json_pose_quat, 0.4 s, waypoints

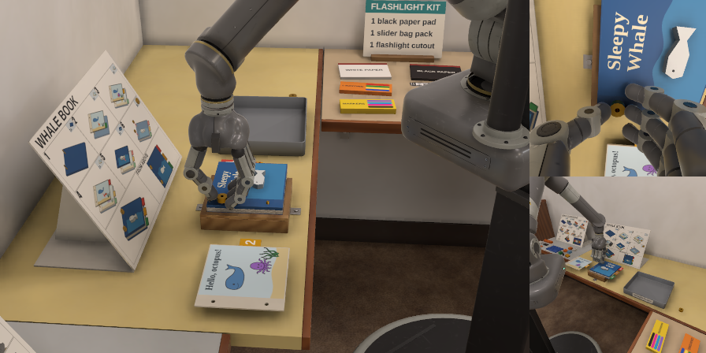R 339 445 79, 0 0 -100, -62 -79 0, 17, tips 0 -21 175, 30 18 177, 0 19 178, -30 18 177. Base. Camera -636 1039 804, 69 -50 -52, -59 -81 -1
{"arm": {"position": [0.339, 0.445, 0.079], "rotation": [0.001, 0.945, -0.327, -0.002], "gripper": 0.017, "thumb": [0.000, -0.021, 0.175], "index": [0.030, 0.018, 0.177], "middle": [0.000, 0.019, 0.178], "ring": [-0.030, 0.018, 0.177]}, "base": [0.000, 0.000, 0.000]}

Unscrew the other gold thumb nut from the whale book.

{"arm": {"position": [0.340, 0.444, 0.079], "rotation": [0.002, 0.992, -0.127, -0.001], "gripper": 0.000, "thumb": [0.000, -0.014, 0.172], "index": [0.030, 0.015, 0.176], "middle": [0.000, 0.014, 0.176], "ring": [-0.030, 0.015, 0.176]}}
